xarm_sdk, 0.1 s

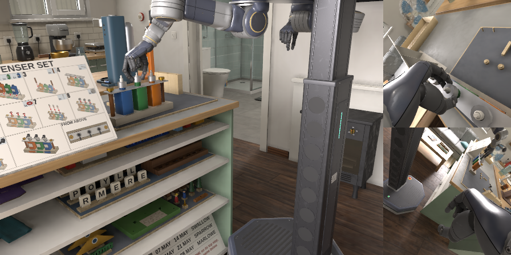R 269 -439 1094, 0 0 -100, -4 100 0, 18, tips 15 24 124, 15 70 126, 7 43 74, -10 40 66, -21 39 59. L 452 409 1044, 0 1 -100, -44 -90 -1, 26, tips 18 -25 124, 24 -66 125, 6 -65 125, -10 -43 56, -22 -42 51. Base. Camera -574 1143 1247, 67 -67 -32, -71 -70 -3
right.set_servo_cartesian([268.8, -438.6, 1093.8, 179.9, -0.1, -177.7])
right.set_gripper_position(160)
right.move_thumb(15.0, 23.9, 124.0)
right.move_index(14.9, 70.5, 125.6)
right.move_middle(6.5, 43.4, 74.5)
right.move_ring(-9.7, 39.9, 66.0)
right.move_little(-21.1, 39.4, 59.4)
left.set_servo_cartesian([451.9, 409.0, 1044.1, -179.7, 0.2, -26.0])
left.set_gripper_position(227)
left.move_thumb(18.1, -24.7, 124.0)
left.move_index(23.6, -65.6, 125.3)
left.move_middle(5.9, -65.0, 124.7)
left.move_ring(-10.0, -42.6, 55.8)
left.move_little(-21.9, -42.1, 50.9)
base.move(0.0, 0.0, 0.0)

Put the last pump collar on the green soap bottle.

right.set_servo_cartesian([269.3, -438.4, 1094.0, 179.9, -0.1, -177.7])
right.set_gripper_position(159)
right.move_index(14.9, 70.9, 126.0)
right.move_middle(6.5, 43.4, 74.6)
right.move_ring(-9.8, 39.9, 65.9)
right.move_little(-20.9, 39.4, 59.4)
left.set_servo_cartesian([452.8, 408.3, 1042.8, -179.8, -0.4, -51.8])
left.set_gripper_position(96)
left.move_thumb(16.9, -39.7, 121.0)
left.move_index(22.6, -58.1, 123.4)
left.move_middle(5.8, -58.2, 122.2)
left.move_ring(-10.2, -42.8, 55.6)
left.move_little(-21.5, -42.1, 50.9)
base.move(-0.1, 0.0, 0.0)
